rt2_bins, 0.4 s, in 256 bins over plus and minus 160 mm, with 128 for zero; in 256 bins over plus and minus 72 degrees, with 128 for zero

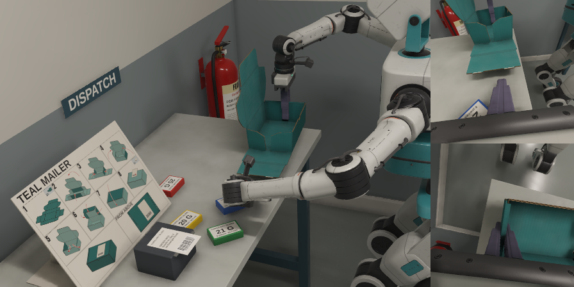R 500 -81 875, 0 0 -100, -12 99 0, 9. L 442 321 821, 10 -86 -50, -99 -11 0, 0. Base. Camera -100 1562 1698, 43 -78 -47, -89 -44 -9

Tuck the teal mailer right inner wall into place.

0 129 128 120 128 128 128 255 137 67 130 127 128 128 175 128 128 128
